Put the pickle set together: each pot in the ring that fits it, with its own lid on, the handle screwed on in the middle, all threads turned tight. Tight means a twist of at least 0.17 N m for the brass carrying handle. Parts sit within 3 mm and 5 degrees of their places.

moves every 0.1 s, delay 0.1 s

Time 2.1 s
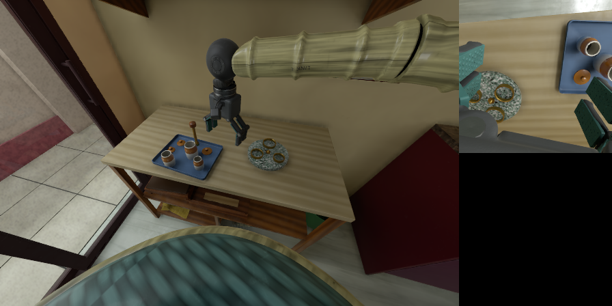C547 R495585353500600500419500559112e603515301

hold
B500500504
B500500515
B500500530
R498500501 B500500544
R498500500 B500500555
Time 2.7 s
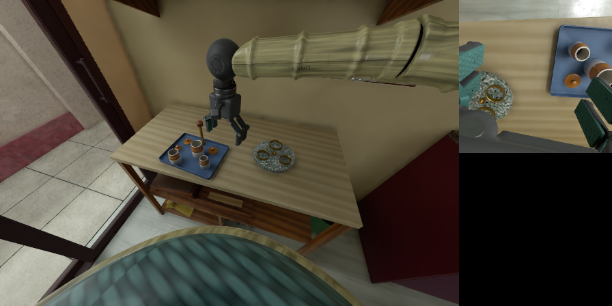C547 R495585353500600500419499559112e604515299

B500500563
R499500500 B500500569
B500500571
B500500569
B500500563
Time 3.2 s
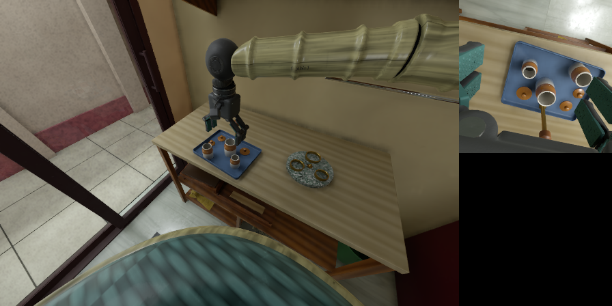C547 R494585353500600500419500559112e604515298

B500500555
B500500544
B500500530
R501500499 B500500516
R502500499
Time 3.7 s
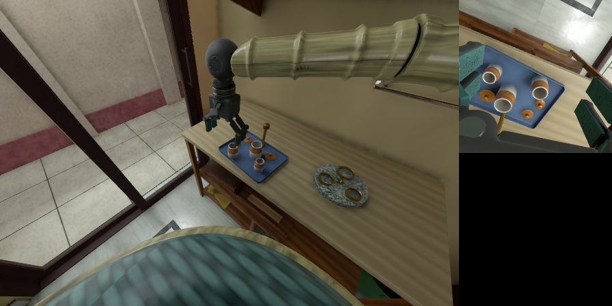C547 R494585353500600500419500559112e603515300

hold
hold
hold
R501505507500500500465
R504512514
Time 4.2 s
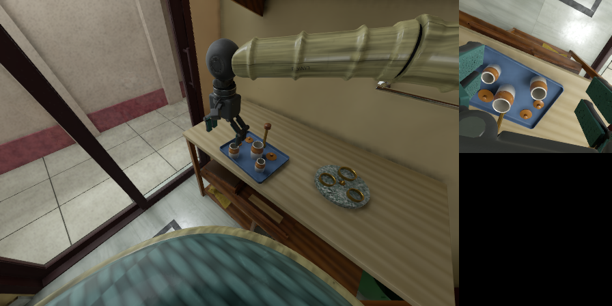C547 R495585354500600500419500559112e603515301

R506519523
R508524531
R509529536
R510533538
R510535539
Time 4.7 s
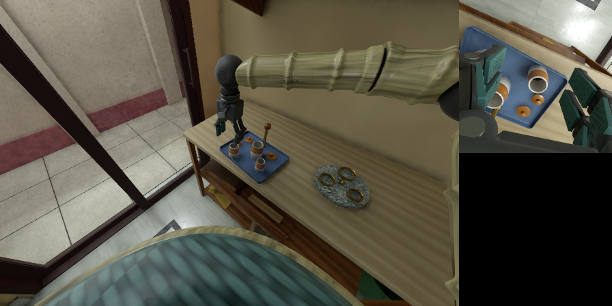C547 R499598369500600500419500559077e601524306

R509535537
R508532530
R505529523
R503521515
R501515507
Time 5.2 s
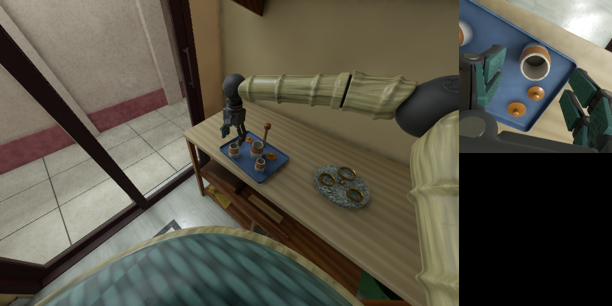C547 R503616386500600500419500559077e597537314

R500507502
hold
hold
hold
R501507500
R501516500
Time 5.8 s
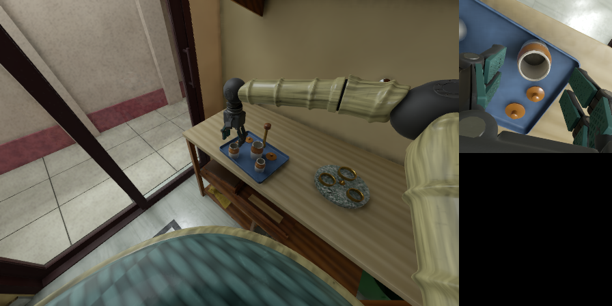C547 R504618387500600500419500559077e597539314

R501525500
R501530500
R500528499
R500522500
R500516500
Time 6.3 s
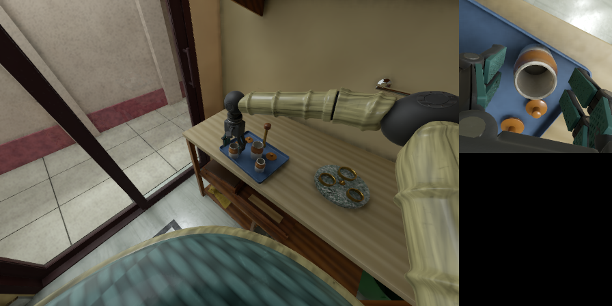C547 R504631387500600500419500559077e597546316

R500510500
R500505500
hold
hold
R500500500500500500460
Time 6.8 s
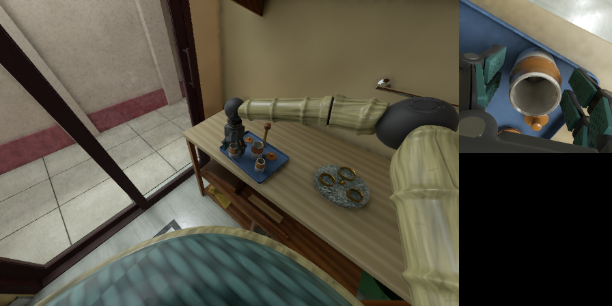C547 R504637387500600500419500559077e597549317

R500500500500500500460
R500500500500500500460
R500500499500500500460
R500500500500500500490
R500500500500500500490
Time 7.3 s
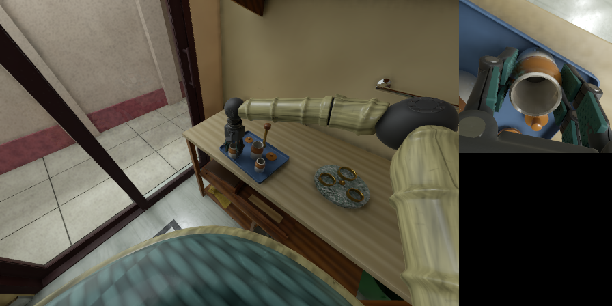C547 R504637387500600500419500559052e597549317

R500500500500500500490
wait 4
R500491500
R500480500
R502467499
R505457497
R513454494
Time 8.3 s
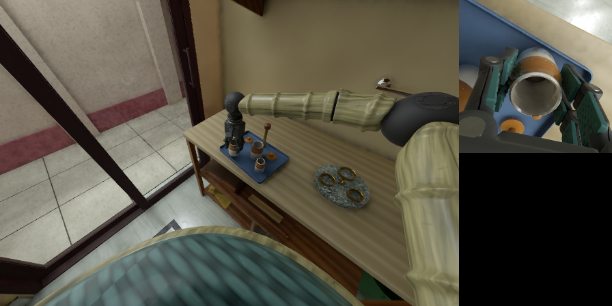C547 R504629387500600501419500559052e598545316

R522455491
R533464487
R542474483
R547488480
R550497479
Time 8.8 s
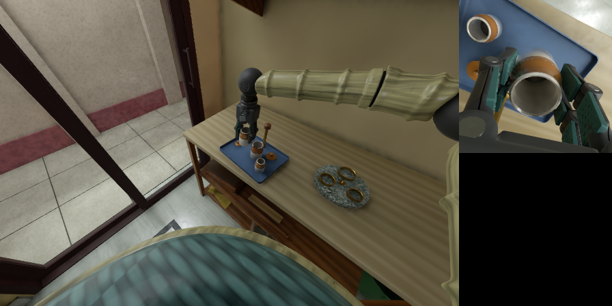C547 R519608381500600501419499559052e611533305

R551504479
R551507479
R550509479
R550509479
R550508479
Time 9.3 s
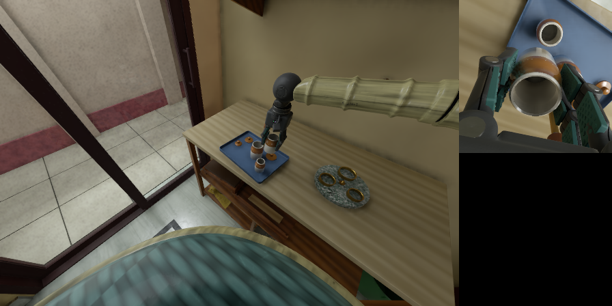C547 R546609369499600501419499559052e633534287

R549507480
R550507480
R549508479
R548508480
R548508480
